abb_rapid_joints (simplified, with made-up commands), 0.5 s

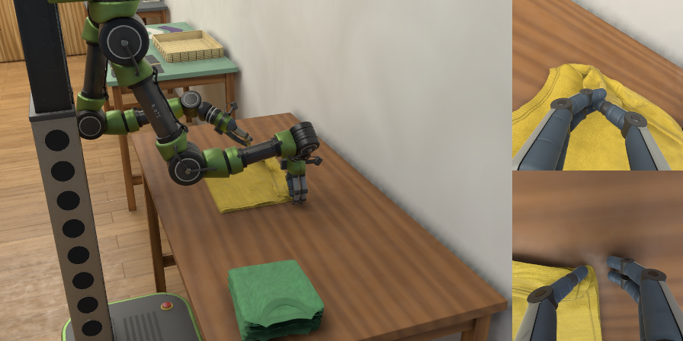R joints 5 13 88 41 -101 94, 548 -187 19, 0 0 -100, -1 -100 0, 27, tips 0 -23 146, 12 21 147, -12 21 146. L joints -3 -22 121 49 -48 82, 499 140 87, 71 -1 -70, 25 -93 26, 0, tips 0 -2 143, 12 3 143, -12 -5 147. Torso joints 625. Base. Camera -49 -1675 876, 27 86 -43, 95 -31 -3
T_ROB_R: MoveAbsJ [4.6,13.5,88.2,41.0,-101.4,94.5], v10, fine, tool0;
T_ROB_R: g_MoveTo 26.8;
T_ROB_R: Set_thumb [0.0,-22.6,145.5];
T_ROB_R: Set_index [11.5,21.3,146.6];
T_ROB_R: Set_middle [-11.5,21.3,146.3];
T_ROB_L: MoveAbsJ [-3.3,-21.6,121.4,48.9,-48.1,81.5], v10, fine, tool0;
T_ROB_L: g_MoveTo 0.0;
T_ROB_L: Set_thumb [0.0,-2.3,142.8];
T_ROB_L: Set_index [11.5,3.4,143.0];
T_ROB_L: Set_middle [-11.5,-4.9,147.5];
Set_torso [624.5];
Set_base [0.0,0.0,0.0];

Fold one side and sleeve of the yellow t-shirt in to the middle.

T_ROB_R: MoveAbsJ [4.6,13.5,88.1,40.9,-101.3,94.4], v10, fine, tool0;
T_ROB_R: g_MoveTo 27.5;
T_ROB_R: Set_thumb [0.0,-22.8,145.7];
T_ROB_R: Set_index [11.5,21.7,146.2];
T_ROB_R: Set_middle [-11.5,21.7,146.4];
T_ROB_L: MoveAbsJ [-3.8,-28.6,117.9,62.2,-39.0,62.2], v150, fine, tool0;
T_ROB_L: Set_thumb [0.0,-29.7,122.7];
T_ROB_L: Set_index [11.5,20.8,131.6];
T_ROB_L: Set_middle [-11.5,24.6,129.4];
Set_base [0.1,0.2,0.0];
